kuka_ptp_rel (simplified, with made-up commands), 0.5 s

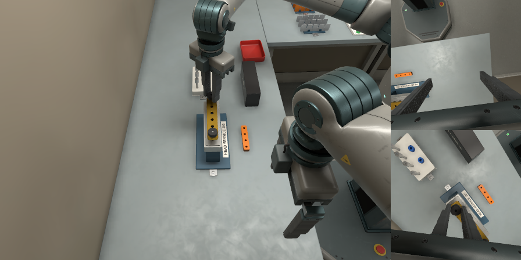R joints 103 26 -90 90 -79 95 -159, 635 -104 149, 0 0 -100, -69 72 0, 27. L joints 125 51 -100 113 117 -97 62, 504 273 247, 0 0 -100, 0 100 0, 128. Torso joints 551. Base. Camera 647 477 729, 5 -61 -79, -100 -1 -5

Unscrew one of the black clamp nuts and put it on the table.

R: PTP_REL {A1 4.42, A2 0.15, A3 -0.28, A4 -0.39, A5 4.08, A6 1.74, A7 10.77}
R: GRIP(0.4)
